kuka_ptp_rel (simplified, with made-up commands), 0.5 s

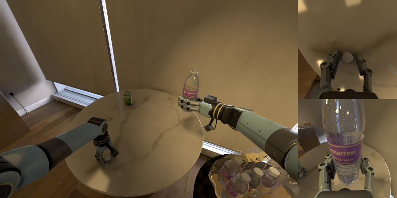R joints 44 -11 22 -91 49 67, 656 84 1037, 47 86 -17, 88 -48 0, 56. L joints 9 15 57 16 -68 65, 380 379 754, -1 0 -100, 96 -28 -1, 49. Torso joints 651. Head 25 33. Camera 152 38 1351, 76 35 -55, 42 -91 0

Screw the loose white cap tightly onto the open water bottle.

R: GRIP(54.0)
L: PTP_REL {A1 0.00, A2 0.08, A3 -0.01, A4 0.12, A5 -0.06, A6 -0.08}
L: GRIP(19.5)
